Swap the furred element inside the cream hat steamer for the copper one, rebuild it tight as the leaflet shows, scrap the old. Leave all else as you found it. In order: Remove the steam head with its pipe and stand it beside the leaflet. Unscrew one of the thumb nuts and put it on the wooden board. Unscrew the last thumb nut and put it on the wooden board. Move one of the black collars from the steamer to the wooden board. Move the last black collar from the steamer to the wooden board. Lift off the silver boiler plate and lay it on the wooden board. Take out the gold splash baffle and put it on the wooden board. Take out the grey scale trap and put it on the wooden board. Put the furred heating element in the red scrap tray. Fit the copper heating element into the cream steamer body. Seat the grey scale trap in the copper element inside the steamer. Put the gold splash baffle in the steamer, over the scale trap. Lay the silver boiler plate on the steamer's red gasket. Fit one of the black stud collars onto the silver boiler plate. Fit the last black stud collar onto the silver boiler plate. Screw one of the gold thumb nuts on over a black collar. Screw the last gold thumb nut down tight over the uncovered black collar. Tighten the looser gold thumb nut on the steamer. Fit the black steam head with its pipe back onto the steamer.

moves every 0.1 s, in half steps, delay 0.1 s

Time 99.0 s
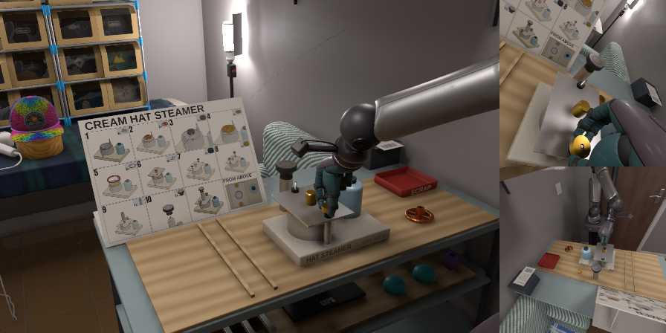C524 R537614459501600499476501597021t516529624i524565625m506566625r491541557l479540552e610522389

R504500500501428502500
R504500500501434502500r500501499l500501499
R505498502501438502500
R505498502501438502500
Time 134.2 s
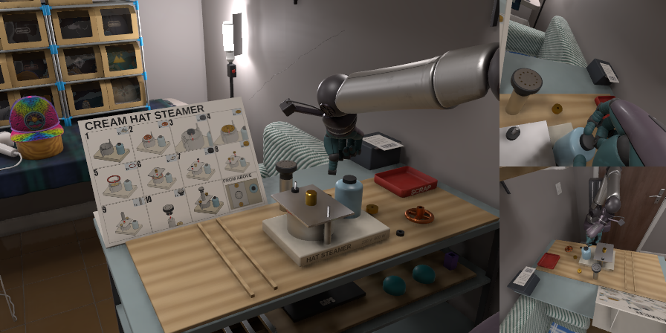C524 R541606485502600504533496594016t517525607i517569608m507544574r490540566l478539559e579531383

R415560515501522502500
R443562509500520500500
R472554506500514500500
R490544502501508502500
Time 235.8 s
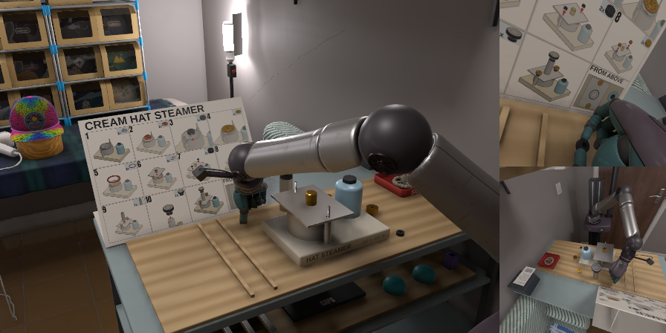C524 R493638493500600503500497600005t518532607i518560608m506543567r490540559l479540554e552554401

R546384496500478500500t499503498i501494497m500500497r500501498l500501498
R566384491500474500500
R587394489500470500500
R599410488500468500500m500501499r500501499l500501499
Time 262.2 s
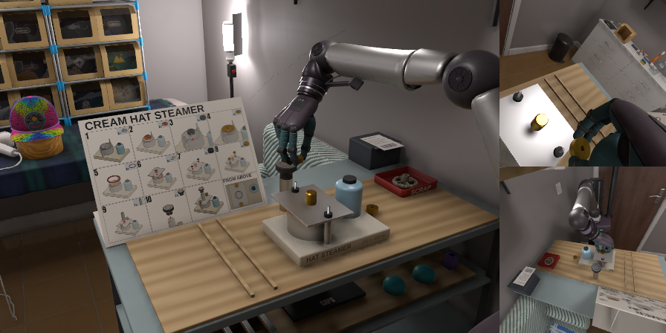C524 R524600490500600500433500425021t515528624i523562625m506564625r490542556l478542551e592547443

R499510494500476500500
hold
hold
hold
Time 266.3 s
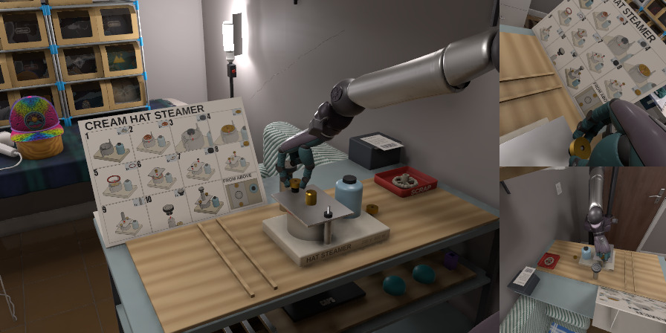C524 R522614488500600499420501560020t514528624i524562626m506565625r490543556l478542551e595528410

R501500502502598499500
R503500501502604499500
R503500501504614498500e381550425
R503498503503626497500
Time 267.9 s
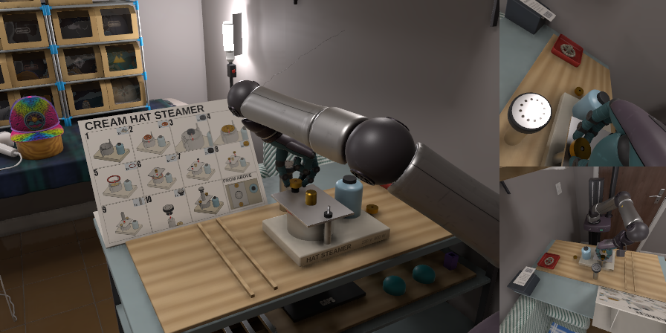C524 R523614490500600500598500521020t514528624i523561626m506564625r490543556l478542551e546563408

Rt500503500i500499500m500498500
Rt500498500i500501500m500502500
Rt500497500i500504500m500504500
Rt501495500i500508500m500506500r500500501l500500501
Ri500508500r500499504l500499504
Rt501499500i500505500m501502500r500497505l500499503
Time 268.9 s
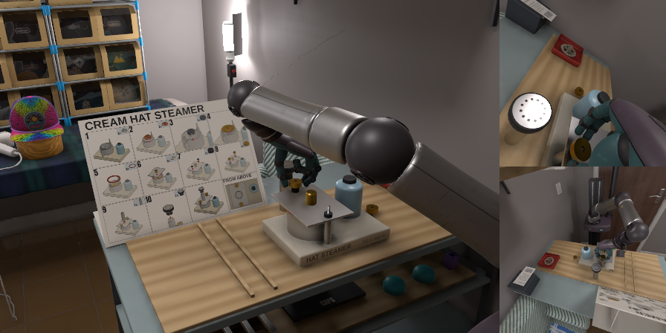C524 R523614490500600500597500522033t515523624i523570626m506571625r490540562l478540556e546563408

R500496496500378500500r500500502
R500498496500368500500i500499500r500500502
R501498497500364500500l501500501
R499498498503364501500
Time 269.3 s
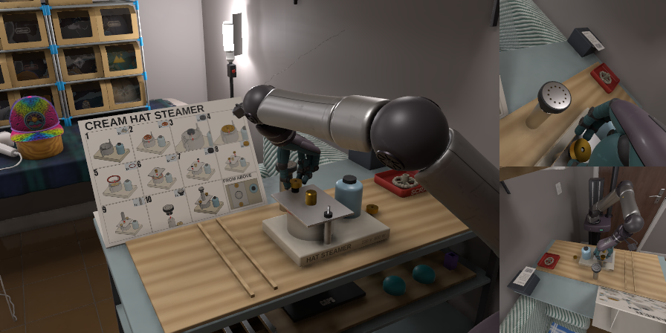C524 R522614490500600499567501574033t515523624i523570626m507571625r490541565l478540558e554550394

R500500496503364501500
R500500496503368501500t500501500l500499501
R502498495501378502500
R500494496502390504500
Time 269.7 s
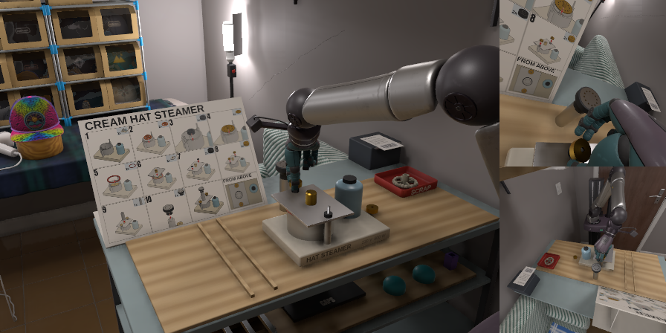C524 R522614489501600499494501600032t515523625i523570626m507571625r490540566l479540559e573534393

R503492497502396504500
R504492498503398503500
R504492498503398503500
R502494499502394504500e552508580
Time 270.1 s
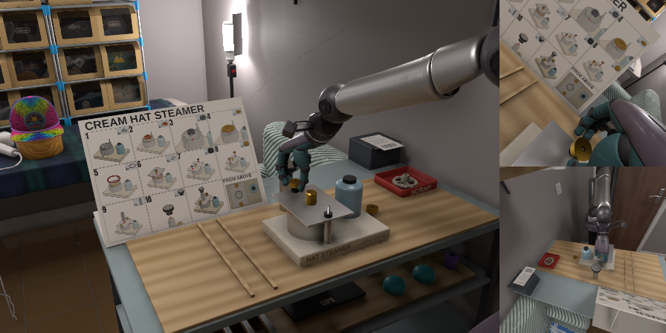C524 R522614489502600499430502572032t515524625i523569626m507571625r490540566l478539560e594528408

R502494499500386504500
R502494499500378504500
R504494500498370505500
R505494502497366503500
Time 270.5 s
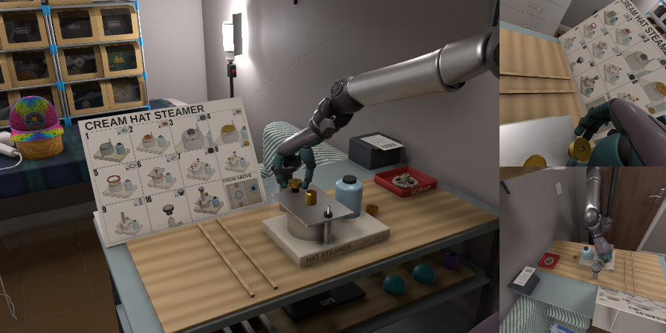C524 R522614488502600500403502522032t515523625i523569626m507571625r490540566l478539560e598530419

R507496501497364503500
R507496501499364503500
R507496501498366501500
R508498503498394501500
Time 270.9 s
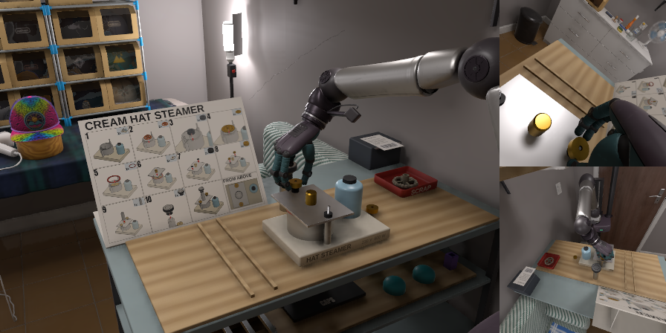C524 R522614489500600501416501446032t515523625i523569626m507571625r490540566l478539560e596542438

R507500501497436499500
R506498499
hold
R502498499
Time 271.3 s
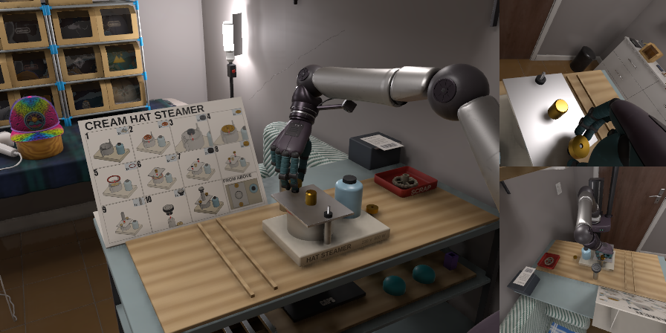C524 R523614489500600500449500414032t515524625i523569626m507571625r490540566l478539560e590553447

hold
hold
Rt500506500i500494500m500495500
hold
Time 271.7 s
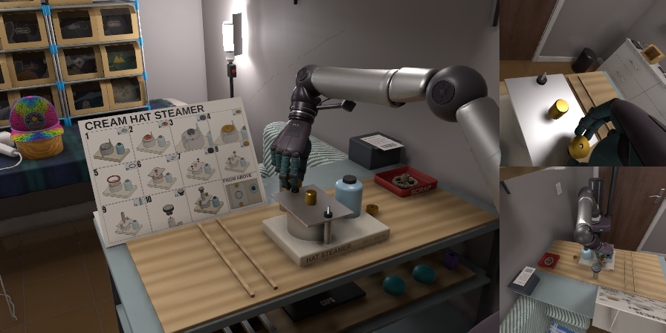C524 R523614489500600500450500413032t515524625i523569626m507571625r490540566l478539560e589553447

Ri500494500m500495500
Rt500501500i500498500m500499500
Rt500508498i499495499m500496499r500500499l501500499
Rt501515495i499492497m499493497r500500497l501500497
R502498499500510500500t501520493i499489496m499491496
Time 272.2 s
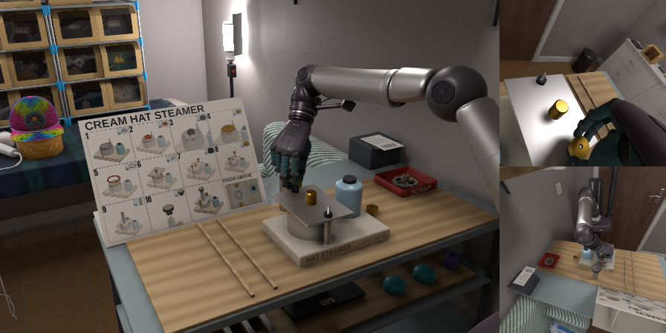C524 R523614489500600500450500413023t515528625i524565626m507566626r490540566l479539559e589553447

R502498499500548500500t501518494r500500497e523460473
R502498499501590502500t501519495m500491497r500500497l501501497
R502498499501620502500
R502498499501632502500t501519494r500500497
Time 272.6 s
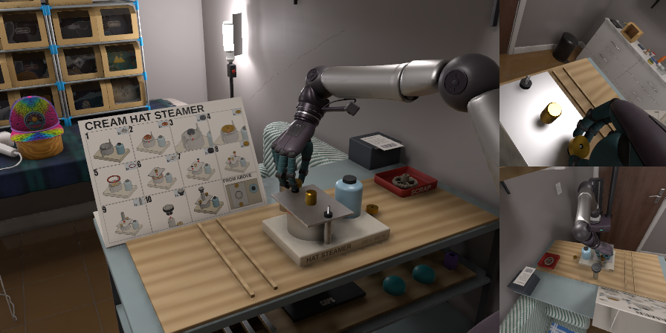C524 R523614489500600500425500434021t515529624i525564625m506565625r490540562l479539555e592548443

R502498499501634502500r500500497l500500498
R502498499501634502500
R502498499503630501500t502519494r500501497l500500498
R502498499502624499500
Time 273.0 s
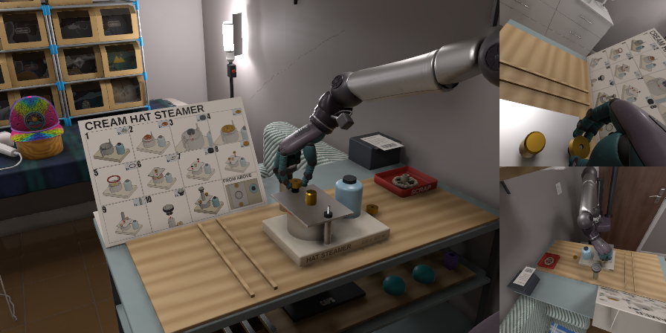C524 R523614489500600499400500507021t514529624i525564625m506565625r490540559l479540553e599533426

R502498499502614499500
R502498499503606501500t503519494r500501499l500501499
R502498499503600501500e441496414
R502498499503598501500
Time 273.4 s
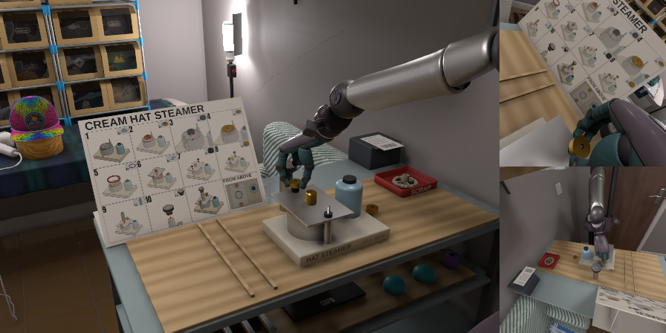C524 R523614489500600499426501568021t515529624i525564625m506566625r490541557l479540552e596527410

R500498500502598499500t503519494r499501499l500501499
R501498502501604497500
R501498502501616497500
R503498501503626497500
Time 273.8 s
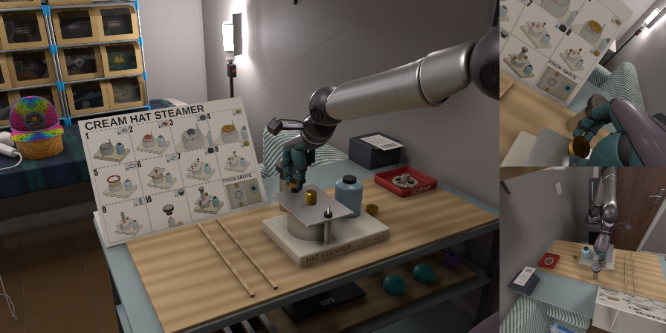C524 R523614489499600498477501597021t515529624i525564625m506566625r490542556l478542551e582530397

R503496501503634497500
R501496502503636497500
R501498502501636497500
R500498500501634497500
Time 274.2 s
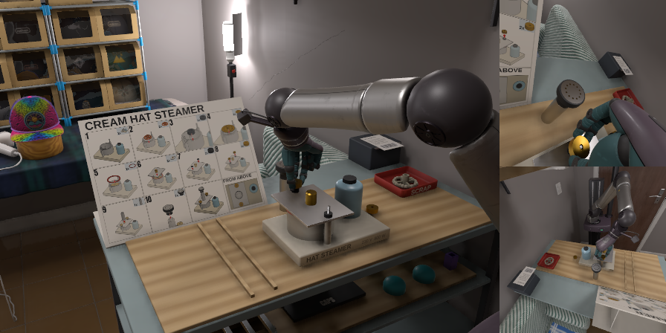C524 R523614489499600500552501585021t515529624i524563625m506565625r490542556l478542551e561542390

R502498499498634496500
R502498499498614496500
R502498499497574497500t505519494i498491498r500501500
hold
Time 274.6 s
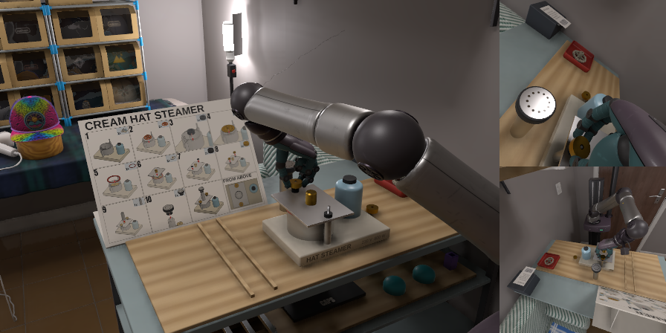C524 R523614489500600501596500528021t514529624i524563625m506566625r490542556l478542551e548559403

hold
hold
hold
Rt503515496i498492498m500492497
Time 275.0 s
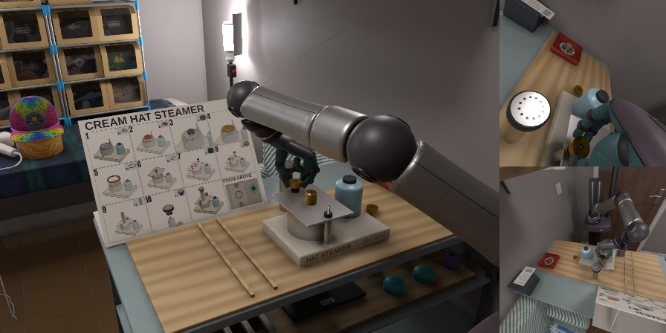C524 R523614489500600500598500520021t515529624i524564626m506566625r490543556l478542551e547563408

Rt501506499i499497499m500497499
Rt500499500i500501500m500501500
Rt500497500i500503500m500503500
Rt500495500i500505500m500505500
hold
Ri500504500m500502500r500499501l500500501
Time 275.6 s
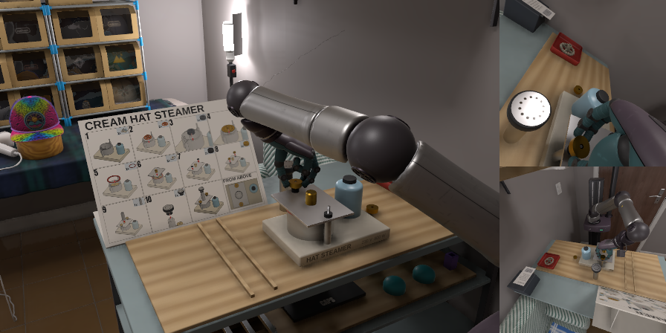C524 R522614489500600500598500520027t515526624i524567626m506569626r490543556l478542551e547563408

Rt500499500i500501500r500498503l500499503
R504500498500494500500m500499500r500499503l501497504
R504498498500460500500r500499506l500499504
R504498498501418502500r500499505
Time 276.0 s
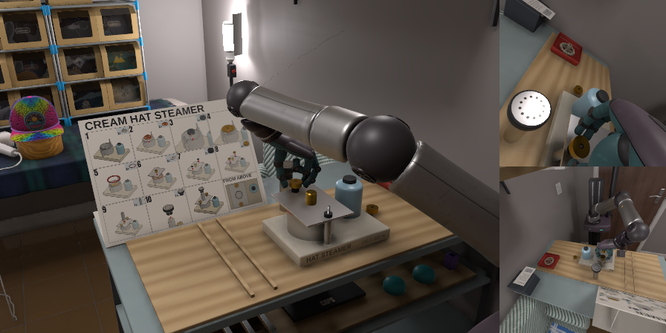C524 R522614489500600500598500521032t515523624i524570626m506571626r490541559l478540553e547563408

R504496498501384502500r500500504l500500502
R506498498502370499500r500500502l501500502e569406407
R506498498502366499500r500500502
R503500497502364499500l500500502
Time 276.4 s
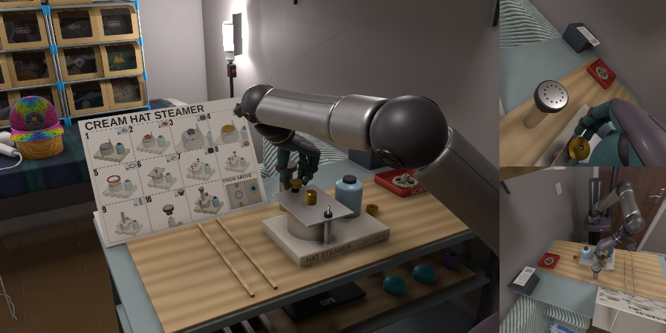C524 R523614489500600499571501570032t515523624i524570626m506570626r490541564l478540556e554550394

R503498497501364502500l500500502
R503500497501366502500r500499501
R504498498503374501500
R504496498503386503500r500500501
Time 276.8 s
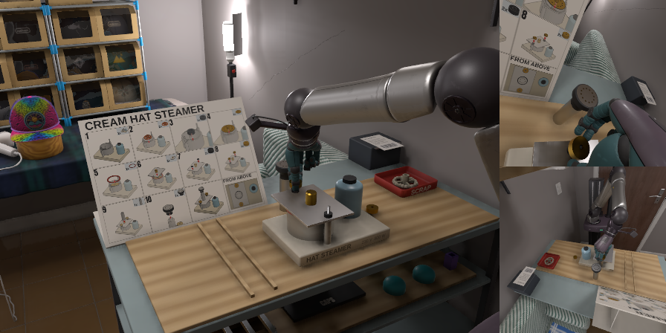C524 R523614489501600498500502600032t515523624i524570626m506570626r490540565l478540559e573534392

R502494499503394503500l501499501
R502492499502400504500
R504492500502402504500
R503492501502400504500
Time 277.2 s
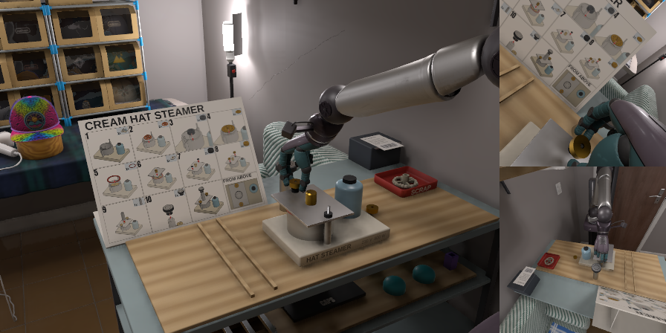C524 R523615489501600499439501580032t515523624i524570626m506570626r490540566l479539560e590528404

R503492501500392504500
R503494501499382503500e526528596
R503496501499374503500
R501496502498368505500
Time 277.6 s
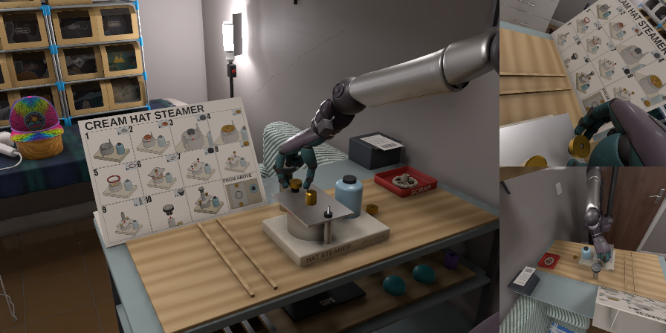C524 R523614489502600500405502530032t515523624i524570626m506570626r490540566l479539560e599530418

R503496501497364503500
R504496500497364503500
R504496500496364502500
R504498500498378501500
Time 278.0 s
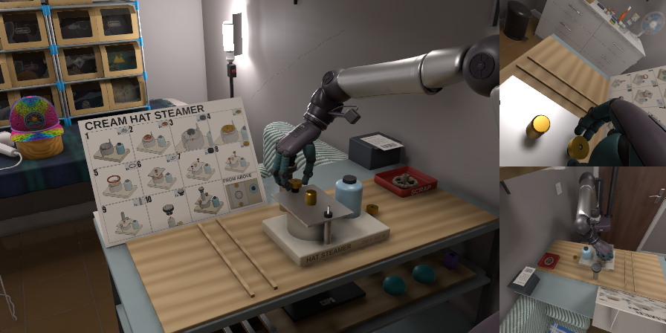C524 R523614489501600501412501453032t515523624i524570626m506570626r490540566l479539560e597540436

R505500502498418501500
hold
hold
R504498498
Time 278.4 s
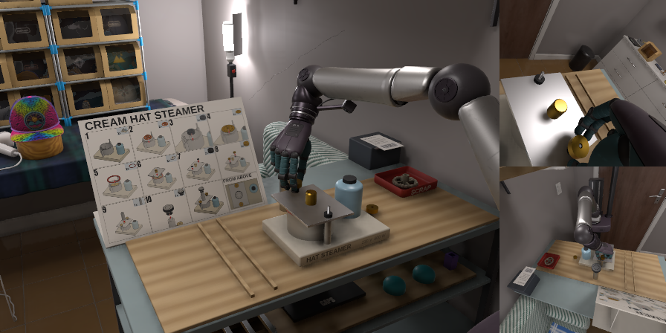C524 R523614489500600500449500414032t515523624i524570626m506570626r490540566l479539560e590553447

hold
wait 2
Rt500505500i500493500m500494500
hold
Rt500505500i500493500m500494500
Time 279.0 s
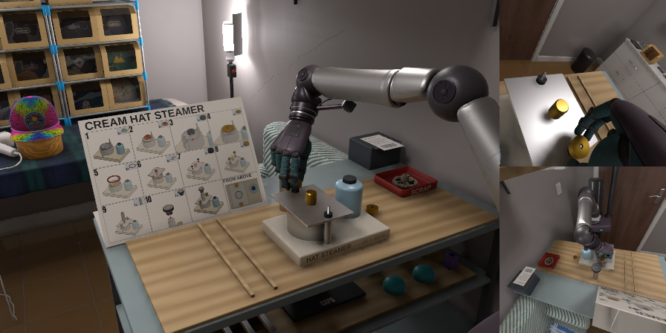C524 R523614489500600500450500414030t515524624i524569626m506569626r490540566l479539560e590553447

Rt500502500i499498499m500499499
Rt500506498i499495498m500496498r500500499l500500499
Rt501513496i499492497m500493497r500500497l500500498
Rt502519494i498489497m499490496l501500497
Ri498489497r500500497
